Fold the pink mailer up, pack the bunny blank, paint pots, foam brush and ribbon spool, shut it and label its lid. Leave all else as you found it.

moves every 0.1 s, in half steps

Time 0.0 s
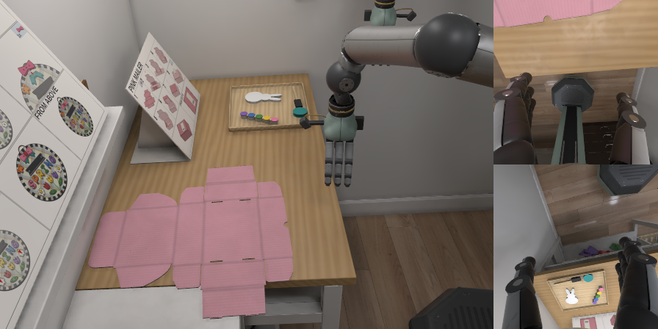C537 R593665617500600500487500401126t500425645i523574647m500574647r477574647e664573616 L546684493500600500513500599126t500576645i523426647m500426647r477426647e576581431

R503498497 L503498497
R503492497 L501492498
R503480497e494482498 L501480498e501486506
R503470497e493470499 L503472497e499474504
R503470497e493470499 L503472497e499474504
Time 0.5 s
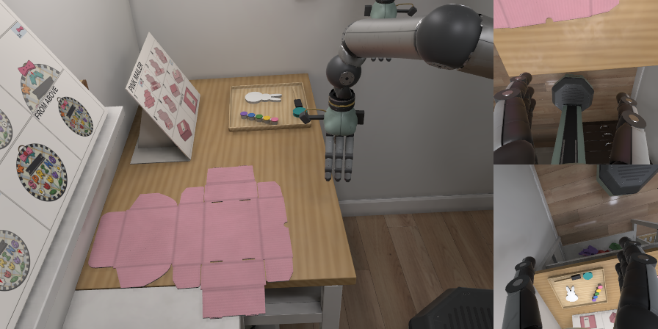C537 R592661617500600500487500401126t500425645i523574647m500574647r477574647e665570616 L546679493500600500513500599126t500576645i523426647m500426647r477426647e576578431

R504484498e493484499 L503486497
hold
hold
hold
hold
hold
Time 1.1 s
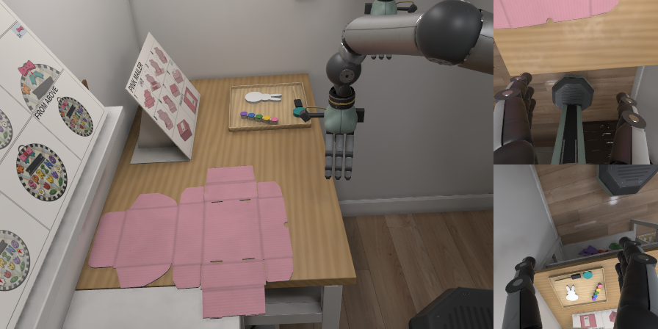C537 R593660617500600500487500401126t500425645i523574647m500574647r477574647e665568616 L546679493501600500513500599126t500576645i523426647m500426647r477426647e576576431

B504500502
B513499507
B524499512
B533498516
B541498520
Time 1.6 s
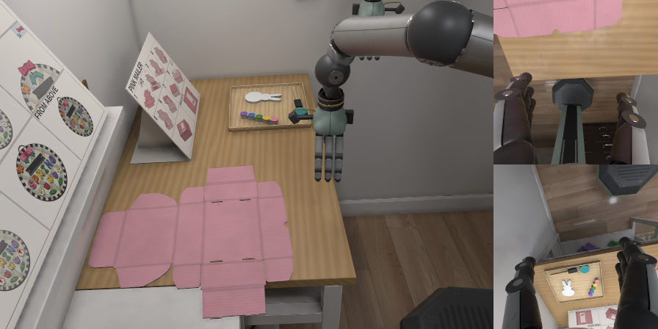C537 R579660615499600500490500400126t500425645i523574647m500574647r477574647e650568617 L536678490500600500510500600126t500576645i523426647m500426647r477426647e569576430

B546498523
R503496497 B549498524
B549498524
B547498523
B541498521
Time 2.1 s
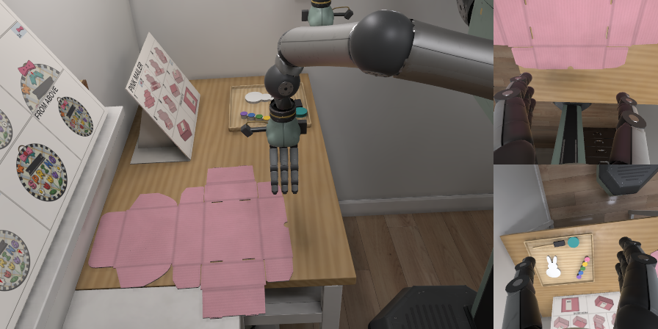C537 R544660610500600500498500400126t500425645i523574647m500574647r477574647e612568617 L511679482501600500502500600126t500576645i523426647m500426647r477426647e547576423

B534499517
B526499513
B515499508
hold
hold
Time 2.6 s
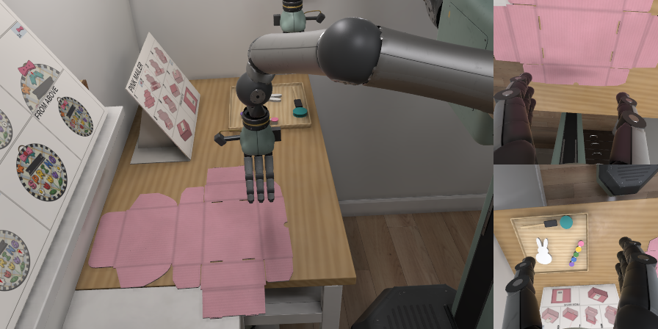C537 R523660605500600500503500400126t500425645i523574647m500574647r477574647e595568616 L497679475501600500496500600126t500576645i523426647m500426647r477426647e538576419

hold
hold
hold
hold
L501498498
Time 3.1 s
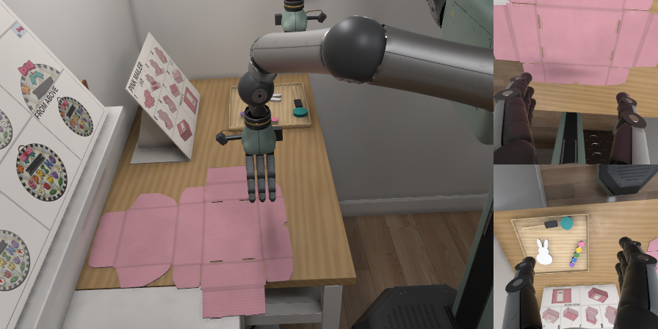C537 R523660605500600500503500400126t500425645i523574647m500574647r477574647e594568616 L497679475501600500497500600126t500576645i523426647m500426647r477426647e538576419

hold
hold
hold
hold
R501498498
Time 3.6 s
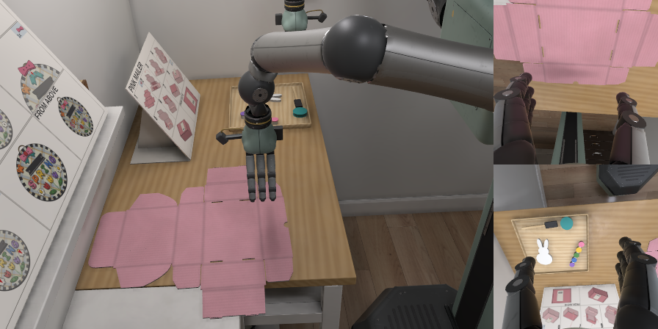C537 R524660605500600500503500400126t500425645i523574647m500574647r477574647e595568616 L498678475501600500497500600126t500576645i523426647m500426647r477426647e538576419

R503500503499502502500
R508502506496504502500
R510502510496506502500e507504504
R510504513496508502500e509504505
R510508513495510503500e512510507
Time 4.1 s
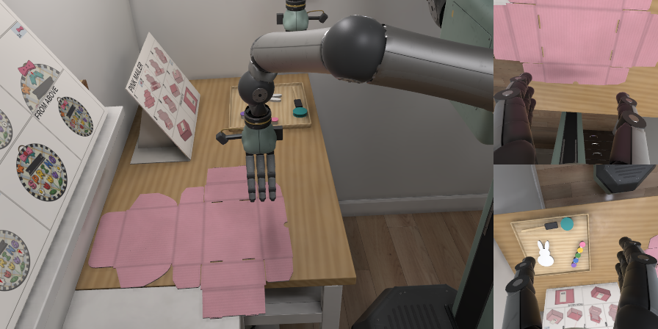C537 R525661608498600497499497400126t500425645i523574647m500574647r477574647e597570618 L498678476501600500497500600126t500576645i523426647m500426647r477426647e538576419

R511512515492512504500e518516510
R513514516489514504500e520520511
R511518515488514505500e521526512
R510522513488514505500e520532514
R512528510485514506500e518534512
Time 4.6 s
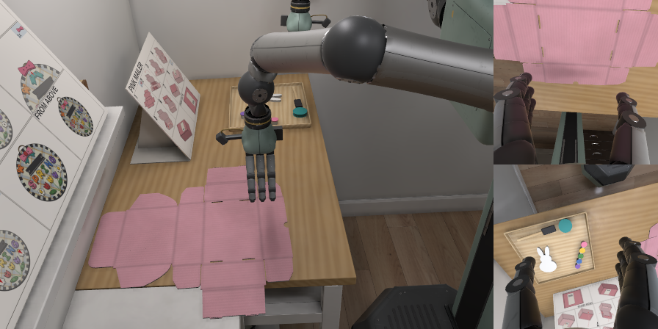C537 R526666612494599488488488402126t500425645i523574647m500574647r477574647e604577621 L498679475501600500497500600126t500576645i523426647m500426647r477426647e538576419

R510532503483514504500
R507538498482514503500
R504542493481514505500
R500544484479512506500e514558511
R495548475479510506500e504566508
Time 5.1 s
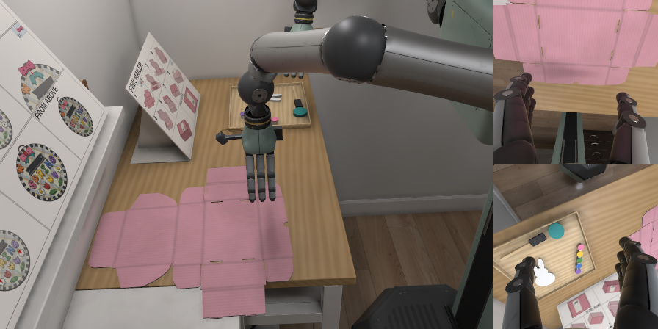C537 R527678611486594470475468409126t500425645i523574647m500574647r477574647e609589625 L497679475501600500497500600126t500576645i523426647m500426647r477426647e538576419

R490550465481508505500e496568507
R484550456479506503500e487566503
R475548446479502503500
R471548440479500503500
R465542435481500505500e468558492
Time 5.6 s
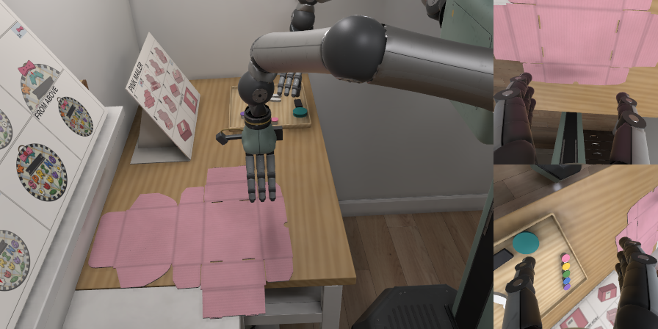C537 R521692599482586452473449418126t500425645i523574647m500574647r477574647e605606625 L497679475501600500497500600126t500576645i523426647m500426647r477426647e538576419

R463536428482498503500e456548490
R459528424485494503500e452546483
R455526419486492504500e443540481
R454520421489490504500e441532477
R453512422493488505500e437522476
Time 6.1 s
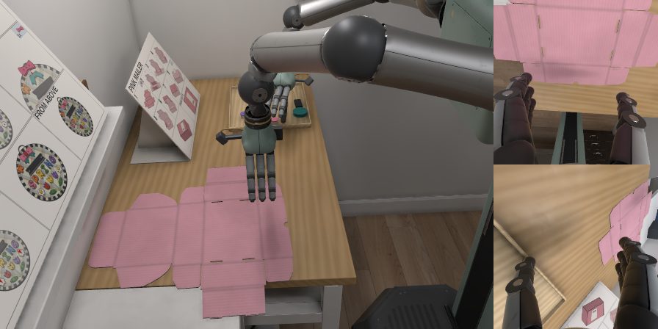C537 R510700580483578440478438425126t500425645i523574647m500574647r477574647e592617621 L498678475501600500497500600126t500576645i523426647m500426647r477426647e538576419

R455508426496488505500e435512475
R454502431496488505500e436508471
R457496436499486504500e435498469
R457492442502486507500e436490471
R458488450505488507500e442484470
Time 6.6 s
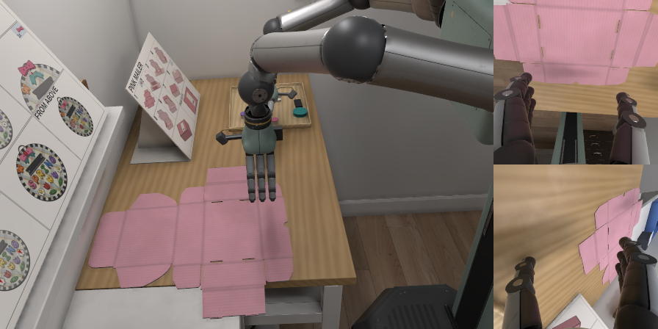C537 R496701559488576436491435425126t500425645i523574647m500574647r477574647e575617613 L497679475501600500497500600126t500576645i523426647m500426647r477426647e538576419

R460484454506488505500e444480467
R461482463508488506500e444476467
R463480469509488508500e450472469
R467478478509490508500e455470473
R469476485511492506500e464468471
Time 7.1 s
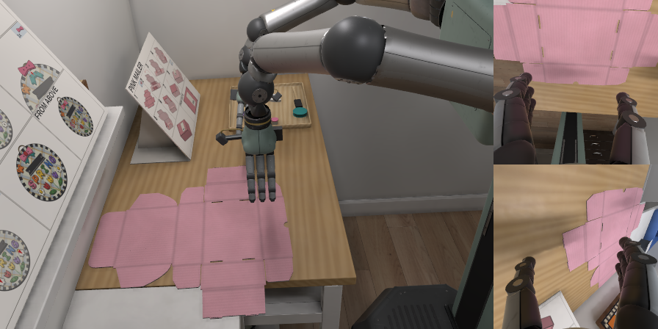C537 R485697550490579440504440420126t500425645i523574647m500574647r477574647e562610606 L497679475501600500497500600126t500576645i523426647m500426647r477426647e538576419

R470476489511492506500e464470471
R472476493509492508500e469472475
R475478495509494508500e477476478
R480478496509496505500e479478478
R486482499507498504500e480480483
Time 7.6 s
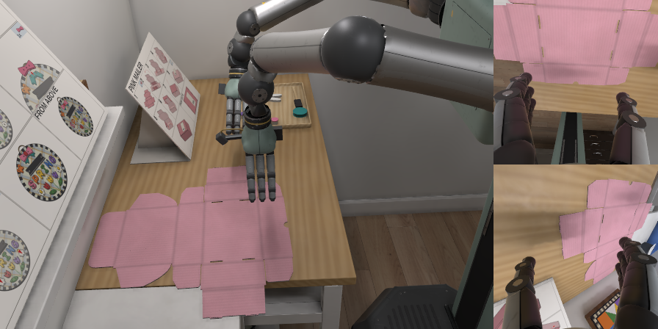C537 R477691549489584446512448416126t500425645i523574647m500574647r477574647e556602601 L497679475501600500497500600126t500576645i523426647m500426647r477426647e538576419

R488484498505498504500e486482486
R490488500505498504500
R496494499
hold
hold
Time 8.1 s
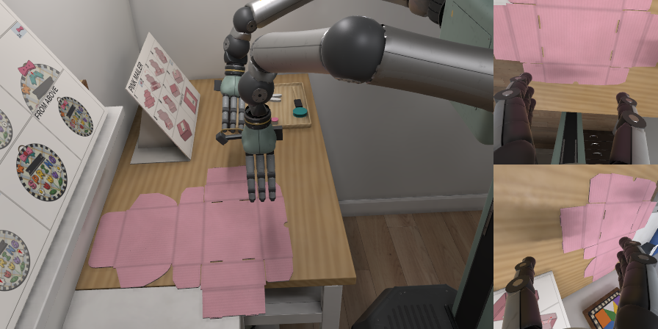C537 R474689549488585449514450414126t500425645i523574647m500574647r477574647e554599599 L498679475501600500497500600126t500576645i523426647m500426647r477426647e538576419

hold
hold
R504496498
R505494497
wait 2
R499500494 L501500496500494500500
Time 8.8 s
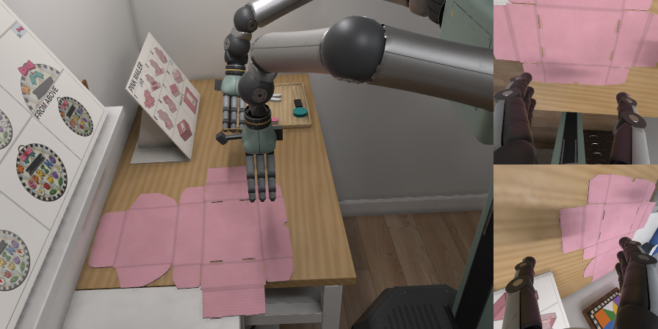C537 R474689549488585449514450414126t500425645i523574647m500574647r477574647e554598599 L498679475501600500496500600126t500576645i523426647m500426647r477426647e538576419

R482502475t500504500i500496500m500496500r500496500 L487504481506462499500
R463504451t500507500i500493500m500493500r500493500 L473508467508430499500
R453506438t500510500i500490500m500490500r500490500 L466510456510416498500
R452506439502498501500t500510500i500490500m500490500r500490500 L465510458511412499500
R455504445t500509500i500490500m500490500r500490500 L468510460511412499500
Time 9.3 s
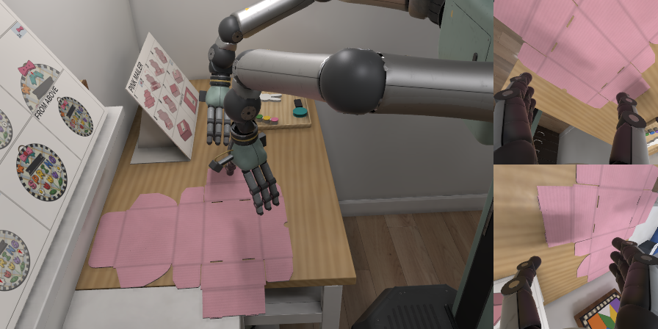C537 R463691535489585449515451414108t500436646i523562647m500562647r477562647e545601587 L489681467499600508433494574126t500576645i523426647m500426647r477426647e537583409

R458504447t500507500i500489500m500489500r500489500 L471510463508414499500
R460510449t500506499i500489499m500489499r500489499 L469508462508412499500
R464518455t500506499i500489499m500489499r500489499 L466510462510414498500
R477538468t500507500i500489500m500489500r500489500 L465512461511412496500
R493552484t500508499i500489500m500489500r500489500 L468512460514412493500
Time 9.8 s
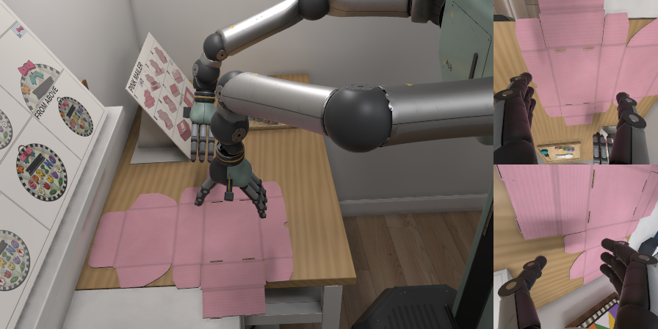C537 R454698524489585449515451414084t500444645i523546646m500546646r477546646e536607569 L479685456493599514400493498126t500576645i523426647m500426647r477426647e538593399

R501534496t500509499i500489500m500489500r500489500 L468512460515416491500
R503508500t500510500i500488500m500488500r500488500 L468512463515416491500
Rt500510500i500488500m500488500r500488500 L466514462516414490500
Rt500510500i500488500m500488500r500488500 L468514460517416488500
Rt500510500i500495500m500495500r500495500 L466516459519416487500e504528493
